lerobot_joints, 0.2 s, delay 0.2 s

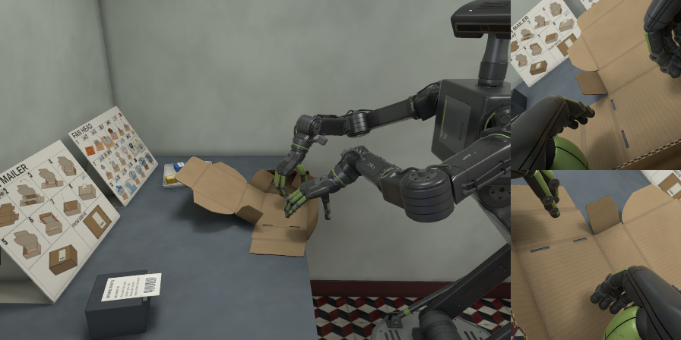R joints 61 31 -61 89 60 -75 23, 539 -97 57, -20 0 -98, 86 47 -18, 50, tips 15 14 124, 21 79 125, 4 79 126, -13 80 122, -28 82 109. L joints 74 34 -92 113 27 -77 88, 510 70 63, 16 -6 -98, -99 1 -16, 96, tips 15 12 123, 21 -108 123, 4 -106 125, -13 -106 122, -28 -102 103. Torso joints 383. Base. Camera 610 1115 605, 5 -93 -36, -100 -4 -2
{"right_j1.pos": 61.3, "right_j2.pos": 30.7, "right_j3.pos": -60.8, "right_j4.pos": 89.1, "right_j5.pos": 59.5, "right_j6.pos": -75.2, "right_j7.pos": 23.3, "right_grip.pos": 52, "right_thumb_x.pos": 15.0, "right_thumb_y.pos": 14.3, "right_thumb_z.pos": 124.3, "right_index_x.pos": 20.7, "right_index_y.pos": 79.3, "right_index_z.pos": 125.4, "right_middle_x.pos": 4.4, "right_middle_y.pos": 78.9, "right_middle_z.pos": 125.7, "right_ring_x.pos": -12.5, "right_ring_y.pos": 80.4, "right_ring_z.pos": 121.7, "right_little_x.pos": -27.7, "right_little_y.pos": 81.8, "right_little_z.pos": 109.0, "left_j1.pos": 74.2, "left_j2.pos": 34.3, "left_j3.pos": -91.8, "left_j4.pos": 113.3, "left_j5.pos": 27.3, "left_j6.pos": -76.5, "left_j7.pos": 88.0, "left_grip.pos": 100, "left_thumb_x.pos": 15.2, "left_thumb_y.pos": 12.4, "left_thumb_z.pos": 122.8, "left_index_x.pos": 20.7, "left_index_y.pos": -107.5, "left_index_z.pos": 123.5, "left_middle_x.pos": 3.9, "left_middle_y.pos": -106.3, "left_middle_z.pos": 125.1, "left_ring_x.pos": -12.7, "left_ring_y.pos": -106.4, "left_ring_z.pos": 121.5, "left_little_x.pos": -27.9, "left_little_y.pos": -102.1, "left_little_z.pos": 103.3, "t1.pos": 383.4, "forward.pos": 0.0, "left.pos": 0.0, "turn_left.pos": 0.0}

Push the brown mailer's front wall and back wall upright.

{"right_j1.pos": 60.9, "right_j2.pos": 29.6, "right_j3.pos": -61.6, "right_j4.pos": 92.1, "right_j5.pos": 52.1, "right_j6.pos": -78.4, "right_j7.pos": 36.8, "right_grip.pos": 52, "right_thumb_x.pos": 14.8, "right_thumb_y.pos": 14.2, "right_thumb_z.pos": 124.3, "right_index_x.pos": 20.8, "right_index_y.pos": 80.0, "right_index_z.pos": 125.4, "right_middle_x.pos": 4.4, "right_middle_y.pos": 79.1, "right_middle_z.pos": 125.8, "right_ring_x.pos": -12.5, "right_ring_y.pos": 80.2, "right_ring_z.pos": 121.7, "right_little_x.pos": -28.0, "right_little_y.pos": 82.1, "right_little_z.pos": 109.3, "left_j1.pos": 67.8, "left_j2.pos": 33.5, "left_j3.pos": -96.7, "left_j4.pos": 120.3, "left_j5.pos": 3.3, "left_j6.pos": -78.8, "left_j7.pos": 97.1, "left_grip.pos": 96, "left_thumb_x.pos": 15.2, "left_thumb_y.pos": 7.9, "left_thumb_z.pos": 124.2, "left_index_x.pos": 20.7, "left_index_y.pos": -98.2, "left_index_z.pos": 125.4, "left_middle_x.pos": 3.9, "left_middle_y.pos": -97.8, "left_middle_z.pos": 125.2, "left_ring_x.pos": -12.6, "left_ring_y.pos": -98.2, "left_ring_z.pos": 121.7, "left_little_x.pos": -28.0, "left_little_y.pos": -105.4, "left_little_z.pos": 101.3, "t1.pos": 384.6, "forward.pos": 0.1, "left.pos": 0.0, "turn_left.pos": 0.0}
